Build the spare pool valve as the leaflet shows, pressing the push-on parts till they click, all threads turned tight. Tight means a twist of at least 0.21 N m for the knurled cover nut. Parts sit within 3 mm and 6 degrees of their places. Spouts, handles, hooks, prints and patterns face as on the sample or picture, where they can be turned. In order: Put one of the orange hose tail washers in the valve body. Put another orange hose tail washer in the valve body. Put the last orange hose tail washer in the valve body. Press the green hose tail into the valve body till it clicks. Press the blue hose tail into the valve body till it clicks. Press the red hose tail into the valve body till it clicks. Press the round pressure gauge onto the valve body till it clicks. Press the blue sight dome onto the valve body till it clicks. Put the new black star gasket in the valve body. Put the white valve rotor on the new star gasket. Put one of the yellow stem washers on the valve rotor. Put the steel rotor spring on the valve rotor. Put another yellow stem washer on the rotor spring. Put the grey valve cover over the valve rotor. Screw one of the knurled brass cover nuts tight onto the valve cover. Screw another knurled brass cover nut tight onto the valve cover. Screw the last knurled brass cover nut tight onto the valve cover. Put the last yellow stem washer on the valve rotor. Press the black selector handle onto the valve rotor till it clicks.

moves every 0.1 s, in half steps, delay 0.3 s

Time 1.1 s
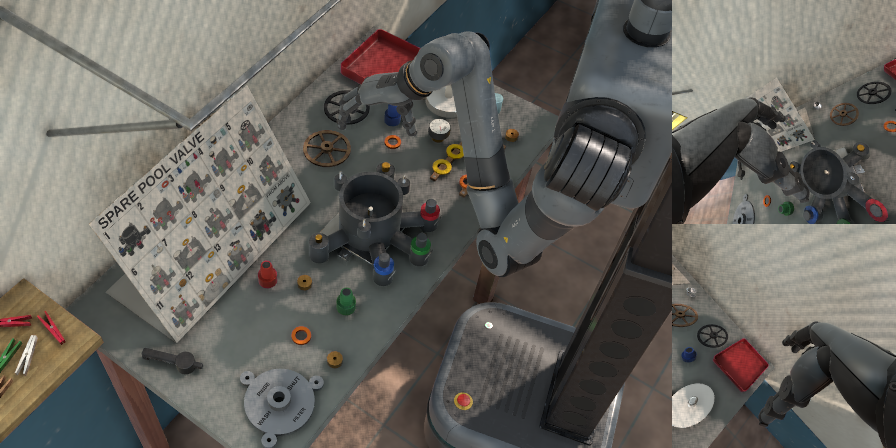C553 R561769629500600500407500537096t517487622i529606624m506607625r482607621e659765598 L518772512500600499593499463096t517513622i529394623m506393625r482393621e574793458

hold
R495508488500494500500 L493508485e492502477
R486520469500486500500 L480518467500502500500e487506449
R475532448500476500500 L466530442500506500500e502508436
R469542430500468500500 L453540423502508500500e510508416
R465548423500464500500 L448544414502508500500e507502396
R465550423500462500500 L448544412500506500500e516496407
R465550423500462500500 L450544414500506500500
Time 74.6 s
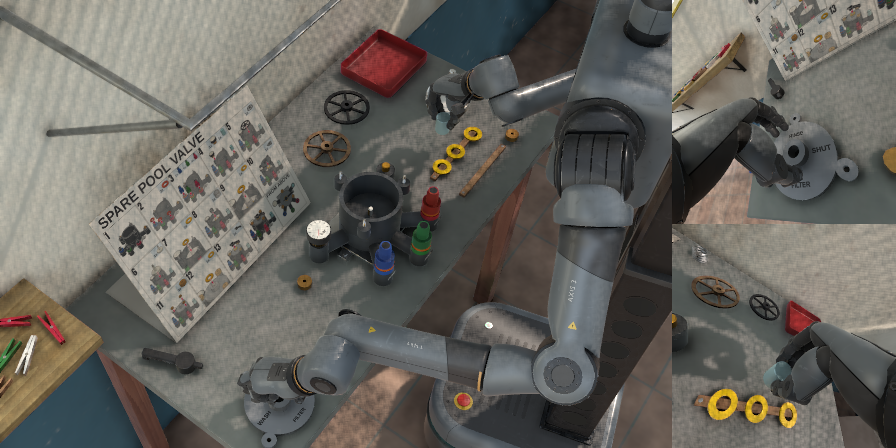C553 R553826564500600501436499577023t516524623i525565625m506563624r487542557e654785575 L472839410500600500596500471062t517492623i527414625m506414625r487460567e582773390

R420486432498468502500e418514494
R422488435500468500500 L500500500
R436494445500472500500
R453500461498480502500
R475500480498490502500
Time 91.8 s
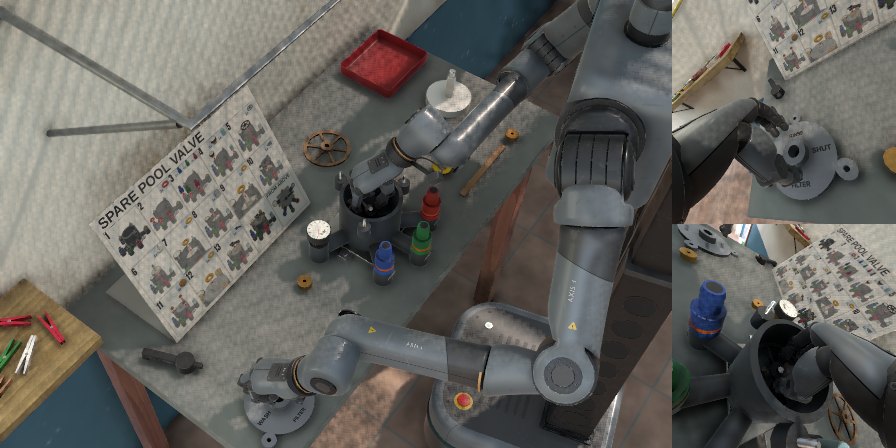C553 R515834511498600501403498476009t514529623i525564625m506545563r486543556e608786576 L472839410500600500596500471062t517492623i527414625m506414625r487460567e582773390

Rt500499500i500501500
Rt500499500i500501500
R502504502t500499500i500502500
R502502502t500498500i500502500
R502492502t501495500i501505500m500499502r500499502
R500476502t502494500i500506500m500499506r500499505e491492509
R498444502t502497500m500498507r500499505
R502420504i500501500m500499507r500499506
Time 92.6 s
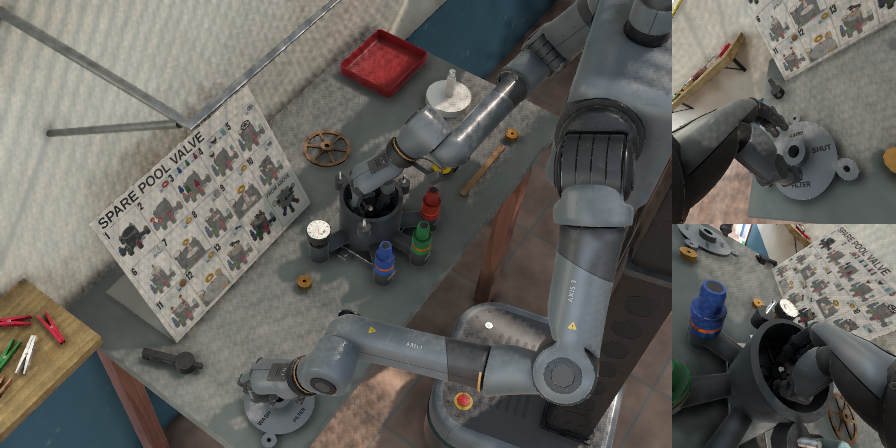C553 R516833511498600502403499477016t514524623i525568625m506545563r487542557e608786576 L472839410500600500596500471062t517492623i527414625m506414625r487460567e582773390

R514416525t501501501m500500506r500499505
R525428546r500499504
R529456550
R523482544m500500501
R512496525
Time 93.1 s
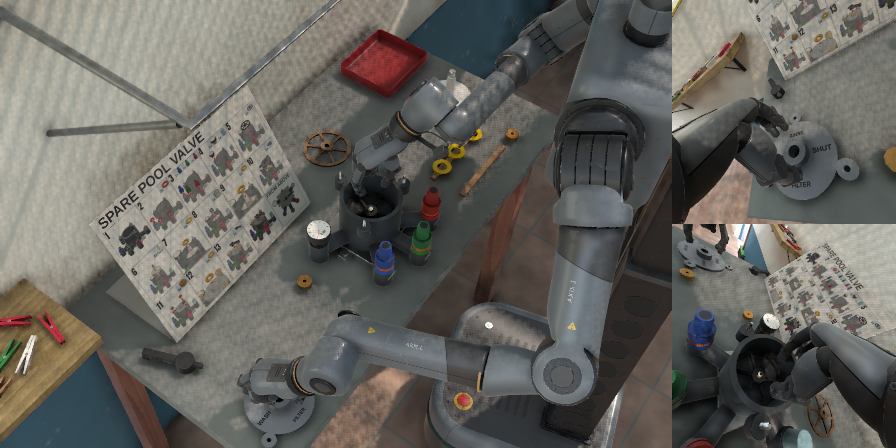C553 R518814517498600501403498477019t516522624i526571624m506543574r487540566e608783583 L472839410500600500596500471062t517492623i527414625m506414625r487460567e582773390

hold
hold
hold
hold
hold
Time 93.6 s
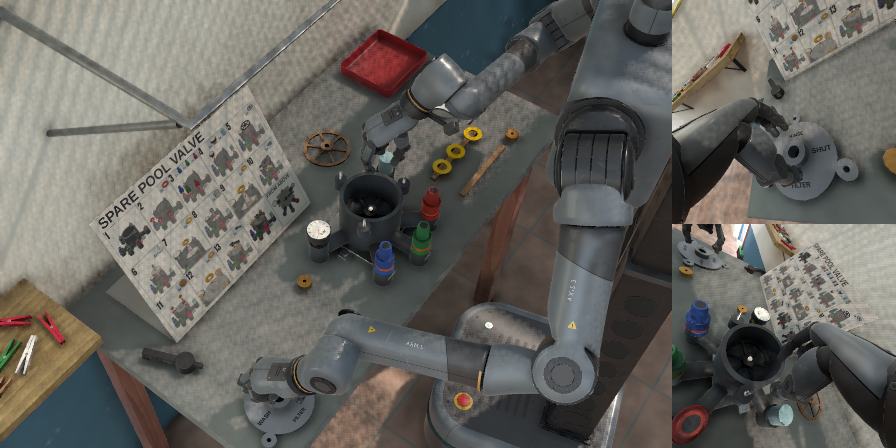C553 R522812523498600501403499477019t516522624i526571624m506543574r487540566e613781587 L472839410500600500596500471062t517492623i527414625m506414625r487460567e582773390

Rt501499500i500501501m500500501
Rt500492501i501510503m500501512
Rt500480501i502522502m500510532
Rt500471499i502526499m500538545
Rt501474497i502523496m500560535
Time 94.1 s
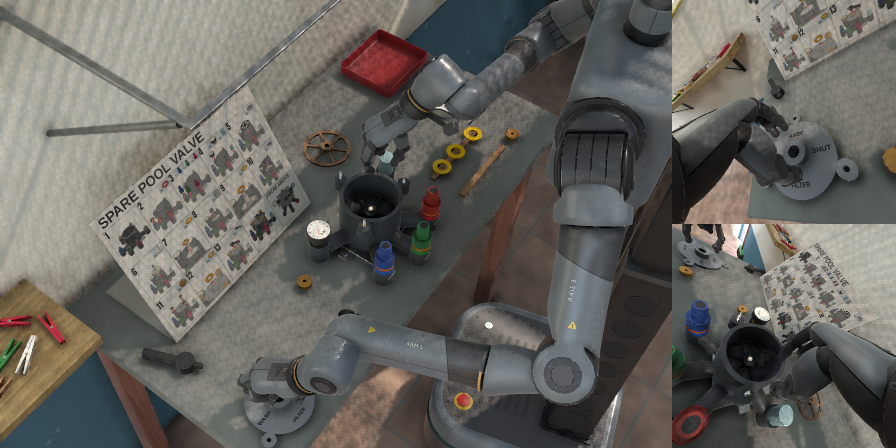C553 R521812522498600502403499477023t517520624i526575626m506543578r487540566e612781587 L472839410500600500596500471062t517492623i527414625m506414625r487460567e582773390

Rm500545515
Rm500528501
hold
hold
R511496521500512500500t500505501i499491501m500492500
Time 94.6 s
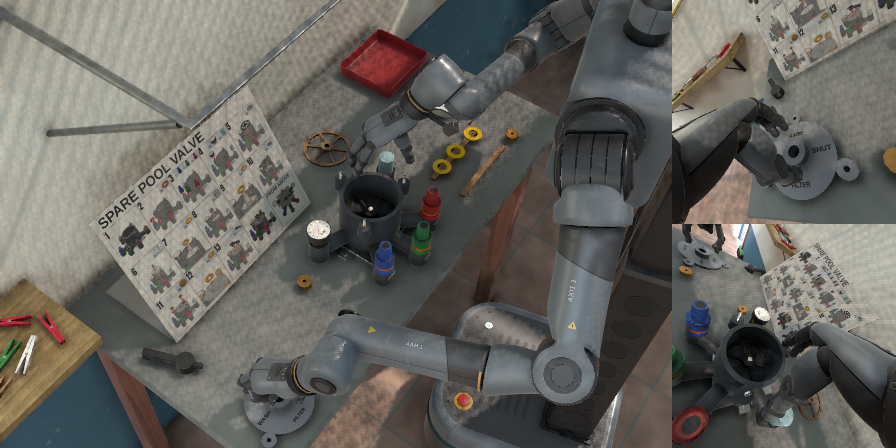C553 R521812522498600502403499477096t517488622i529605624m506601625r487540566e612781587 L472839410500600500596500471062t517492623i527414625m506414625r487460567e582773390

R523494544500526500500t500510502i499485501m500488500
R537496569500540500500t499512501i499486500m500488500e557502514
R546500585500550500500t499514500i499489500m500488500e571500513
R550504592500554500500t500511500i499488500m500488500e578500507
R550506594500554500500t500511500i499487500m500488500e576498503
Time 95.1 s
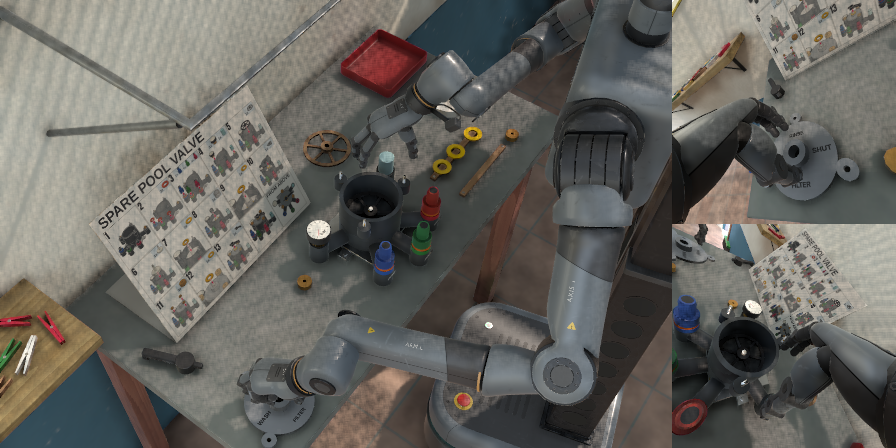C553 R525811529498600501401499489084t517495624i528593625m506597625r487540566e616782587 L472839410500600500596500471062t517492623i527414625m506414625r487460567e582773390

R550508594500556500500t500513500i499490500m500488500e572496499
R550508594502556500500t500511500m500495500e567494495
R550510594502556498500t500503500m500495500e561494492
R548510593500554498500t500502500e555494490
R548510593500554500500i500498500e551494489
